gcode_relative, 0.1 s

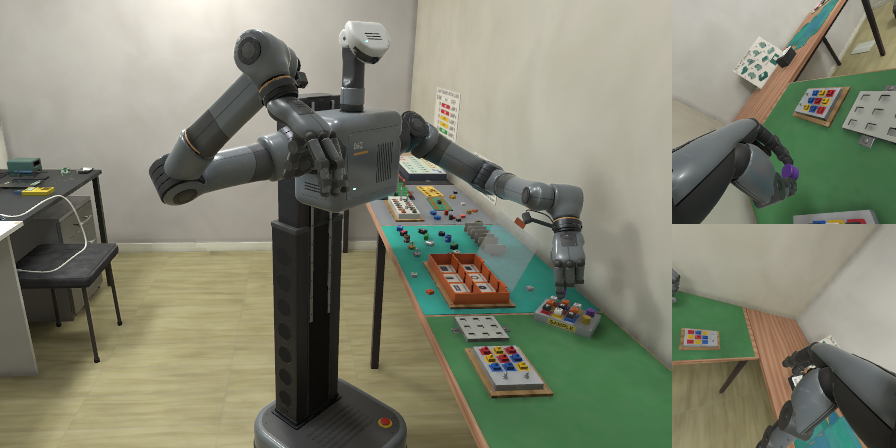R 353 -459 434, 0 0 -100, 100 0 0, 96, tips 17 -13 122, 29 106 123, 6 107 125, -18 107 121. L 627 100 119, 17 2 -98, -41 91 -6, 6, tips 16 -30 123, 25 -60 125, 6 -44 65, -13 -42 58. Base. Camera 918 -1036 644, -62 71 -34, 74 67 2

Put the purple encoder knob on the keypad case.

T2 G91 G1 X0.5 Y-3.7 Z-2.4 A0.0 B0.0 C0.0 S0.0
